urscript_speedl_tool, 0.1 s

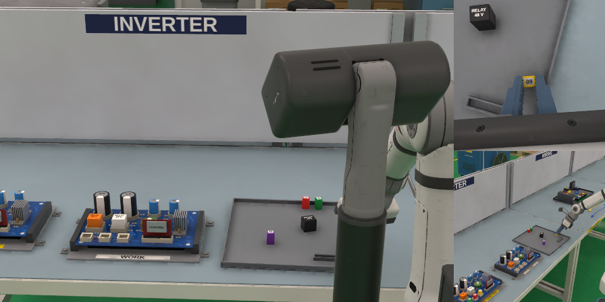R 258 743 1339, -13 86 49, 97 0 25, 15. Camera 1578, 0 38 92, 100 0 0

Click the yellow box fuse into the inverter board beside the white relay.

speedl(in_tool([0.057, -0.073, -0.065, 0.00, 0.00, 0.00]), a=5)
rq_move(255)
